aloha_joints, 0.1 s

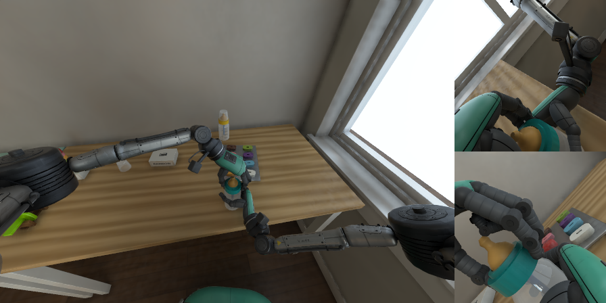R joints 60 32 -117 99 -59 -64 -146, 448 39 76, 41 91 -7, 91 -41 2, 25, tips 15 23 123, 21 67 124, 5 58 124, -13 64 121, -27 78 108. L joints 75 37 -83 96 100 -59 -48, 437 8 126, 0 0 -100, 13 99 0, 50, tips 20 -12 125, 22 -78 125, 5 -75 125, -10 -43 56, -22 -42 51. Torso joints 292. Base. Head 4 38. Camera 120 6 574, 74 5 -67, 7 -100 -1
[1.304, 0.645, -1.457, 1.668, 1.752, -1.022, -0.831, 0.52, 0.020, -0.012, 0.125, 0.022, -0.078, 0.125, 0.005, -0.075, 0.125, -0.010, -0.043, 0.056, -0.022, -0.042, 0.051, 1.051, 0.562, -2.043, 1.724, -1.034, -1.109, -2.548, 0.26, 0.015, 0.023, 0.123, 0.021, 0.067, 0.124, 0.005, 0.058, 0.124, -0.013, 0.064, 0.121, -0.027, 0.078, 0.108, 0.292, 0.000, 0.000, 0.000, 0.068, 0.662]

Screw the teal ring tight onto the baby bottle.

[1.301, 0.664, -1.458, 1.701, 1.713, -0.990, -0.751, 0.37, 0.012, -0.050, 0.115, 0.022, -0.057, 0.121, 0.005, -0.057, 0.119, -0.010, -0.043, 0.055, -0.022, -0.042, 0.051, 1.052, 0.563, -2.042, 1.727, -1.032, -1.109, -2.552, 0.10, 0.015, 0.049, 0.116, 0.020, 0.055, 0.121, 0.005, 0.051, 0.122, -0.012, 0.059, 0.119, -0.027, 0.076, 0.108, 0.292, 0.000, 0.000, 0.000, 0.068, 0.662]
